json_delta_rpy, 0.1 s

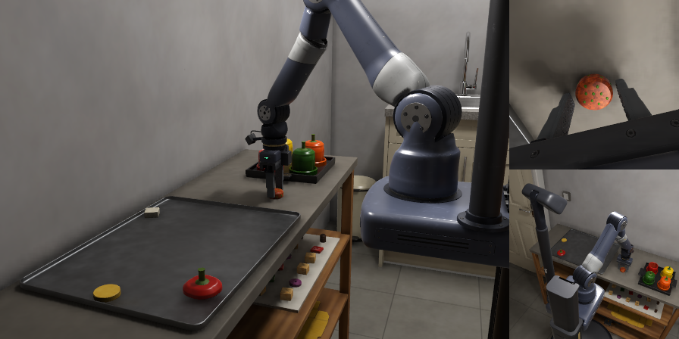R 459 -129 22, 0 0 -100, 1 -100 0, 57. Base. Camera -5 1082 461, 38 -88 -28, -92 -39 -3

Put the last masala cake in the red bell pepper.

{"arm": {"grip": 0.48}}
